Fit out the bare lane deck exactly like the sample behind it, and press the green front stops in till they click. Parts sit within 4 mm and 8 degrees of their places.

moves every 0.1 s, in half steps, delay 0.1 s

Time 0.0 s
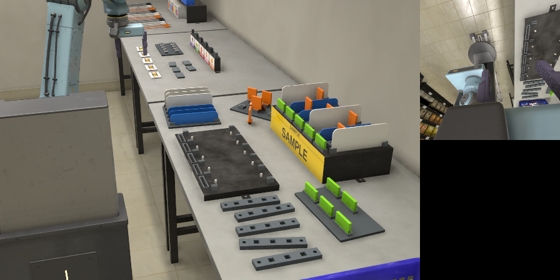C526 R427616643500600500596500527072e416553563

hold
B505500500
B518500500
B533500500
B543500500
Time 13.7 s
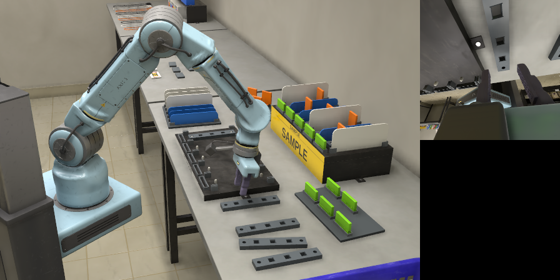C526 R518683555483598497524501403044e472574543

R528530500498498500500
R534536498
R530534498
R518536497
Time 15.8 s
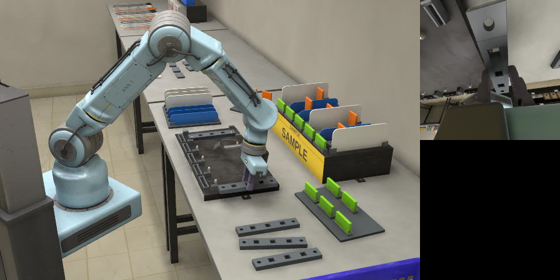C526 R522682566483598496524500403029e475575549

R468470614
R468476614
R468482620
R468488620e500500554
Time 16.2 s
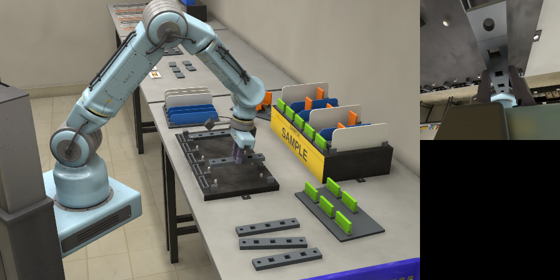C526 R515676591483598495525500403029e472572562

R468496618
R470502616500498500500
R468508620
R468512620
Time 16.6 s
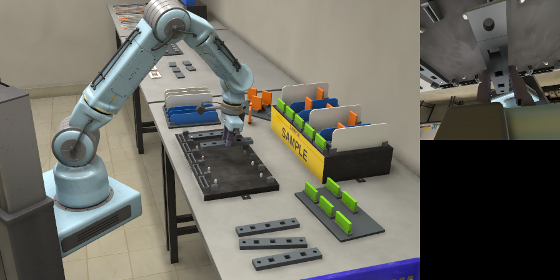C526 R508677617483598495526499403029e473574575

R468516614
R476526589
R484536555
R495526522502500500500
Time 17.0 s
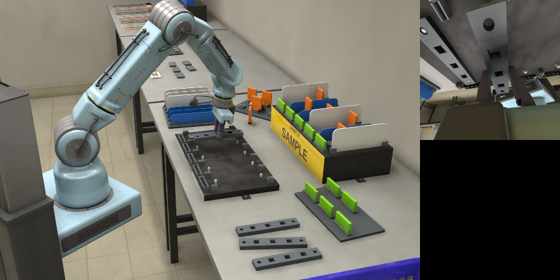C526 R503682636483598495526499403029e476579588

R500508506
hold
hold
R502508498
R502516498500498500500
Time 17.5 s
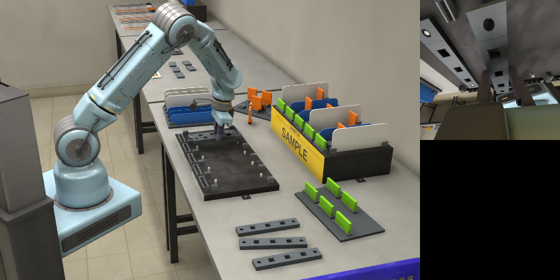C526 R503683637483598496526500403029e476580588

R502520498e514514499
R500520500
R500522500
R500520500
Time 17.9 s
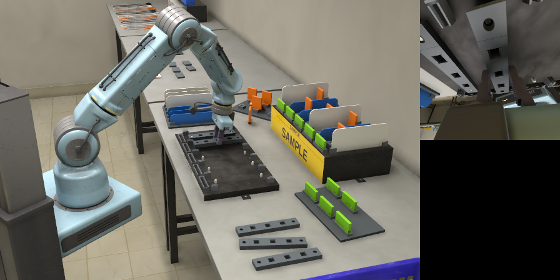C526 R503688637483598496527500404029e479583589

R500510498
hold
hold
R500502500500500500515
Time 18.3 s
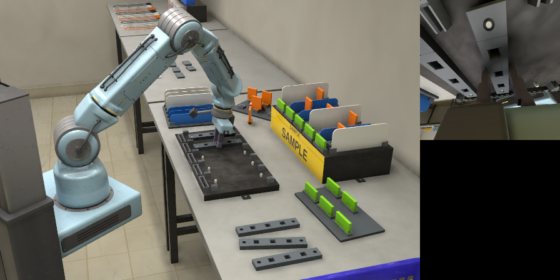C526 R503690637483598496526500404029e479584589

R500500502
hold
hold
hold
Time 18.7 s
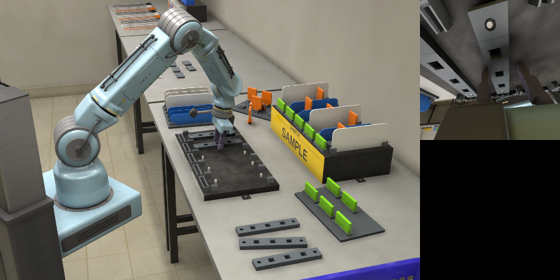C526 R503690637483598496526500404044e479584589

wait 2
R500466494
R503436482
R512442445500500498500
R522470407500500496500
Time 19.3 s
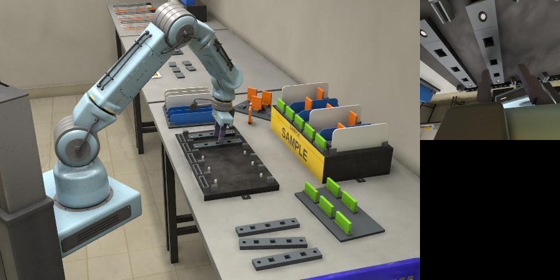C526 R504680632484599496527500404044e475578584

R525490387502500494500
R526500383
R526506381500502496500e495486429
R526506385500502494500
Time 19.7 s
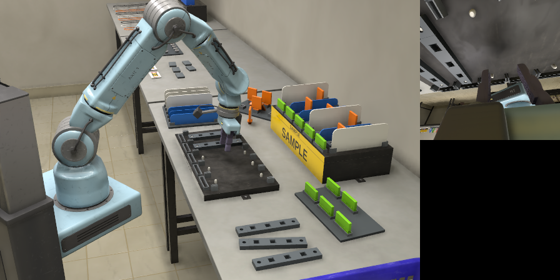C526 R510680607487599497526500403044e473573569

R526504383500500494500
R528504384500500494500
R526506381
R526506385502500496500
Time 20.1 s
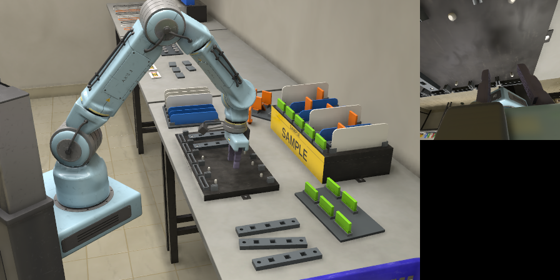C526 R516681581491600498526500403044e471571556

R526506383502502494500
R526506383500502494500
R526506385500500494500e496508436
R526506383500500494500e496512432
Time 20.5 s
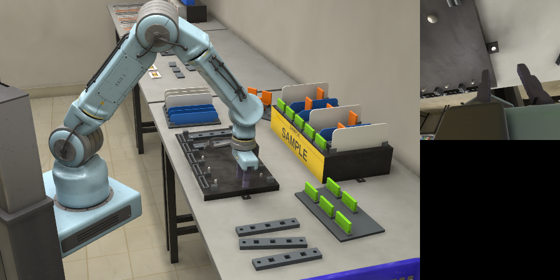C526 R522682556495600499525500403044e470572542

R526506379
R525506387502502496500
R523506401502502494500
R517502425
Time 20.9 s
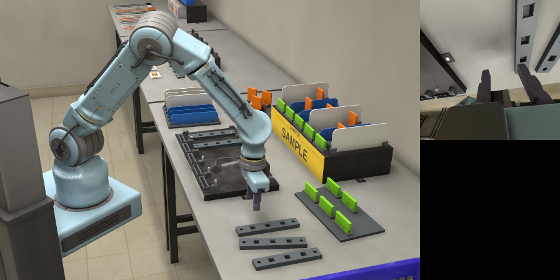C526 R527683531499600500525501403044e469576529

R509502458
hold
R500500500
hold
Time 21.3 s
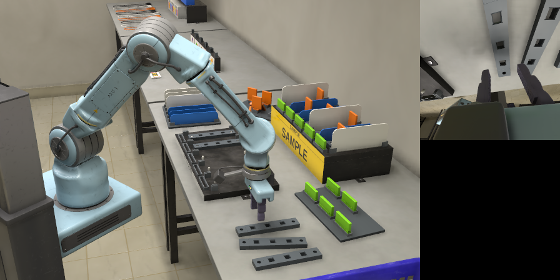C526 R528684526500600500525500403044e469577526

R504502500
R516514501
R528528500
R532534498
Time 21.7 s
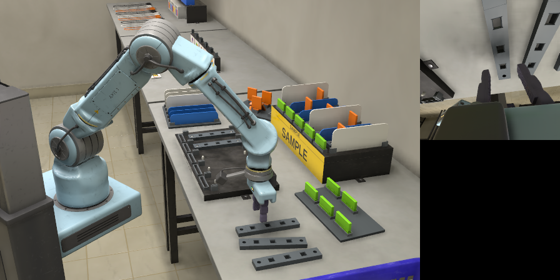C526 R532687526499600500525500403044e472580525

R528532498500498498500
R520534497
R508534497
R500522496
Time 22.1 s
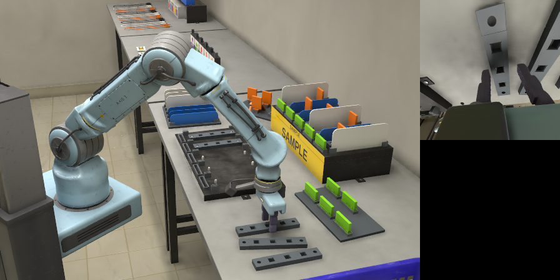C526 R536694525500600500525500403044e478585524

hold
hold
R500498500500500500460
R500500500500500500460
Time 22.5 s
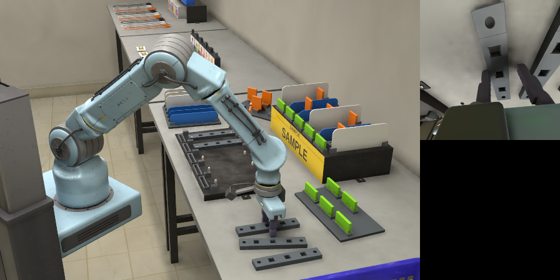C526 R536695525500600500525500403044e478586524

R500500500500500500460
R500500500500500500465
hold
hold
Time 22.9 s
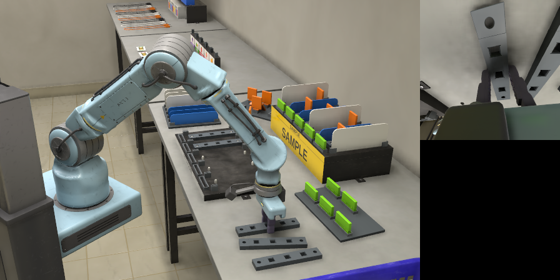C526 R536695525500600500525500403029e478586524

hold
hold
R495472514
R490446531
R482446565e474458536
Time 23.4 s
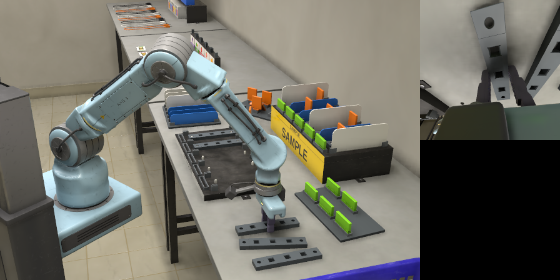C526 R535691527500600500525500403029e475582527

R474464594e481462549
R471470608e484464559
R469470612e484466563
R469476612e484472561
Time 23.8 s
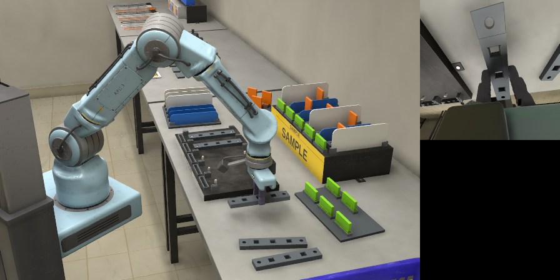C526 R530683544500600500525500403029e472576535

R469478612e486476559
R469482610e488480557
R469486612e492486560
R469492612e494490560
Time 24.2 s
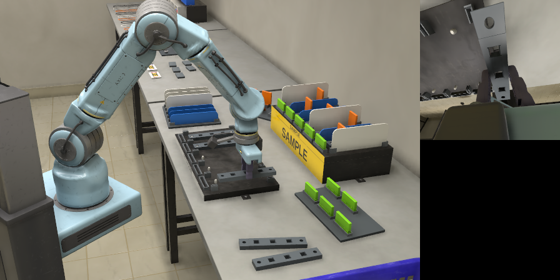C526 R522678572500600500525500403029e468569552

R466498614e498496560
R467502612500498500500e502500560
R469504610e504504560
R469506612
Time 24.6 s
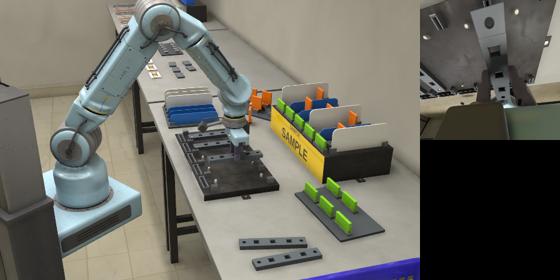C526 R515678596500600500526500403029e468569565

R469510608
R477522581
R487532549
R495524522
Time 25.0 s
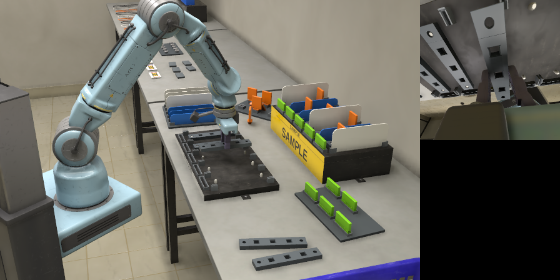C526 R509682617500600500526500404029e471572577

hold
R500500500
hold
R502502500
